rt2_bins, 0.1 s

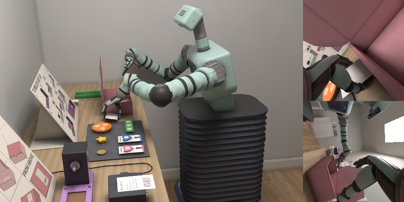R 487 -247 147, 50 62 -60, -20 76 62, 81, tips 13 -10 103, 18 89 104, 3 90 105. L 576 116 18, 0 5 -100, -100 3 0, 46, tips 12 -10 105, 18 -70 105, 3 -66 105. Base. Camera 563 1688 690, -11 -93 -36, -99 12 -3

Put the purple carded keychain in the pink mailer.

0 128 128 128 128 128 128 0 128 128 128 128 128 128 128 128 128 127 128 131 128 128 128 157 128 129 128 128 128 128 128 127 128 128 128 128
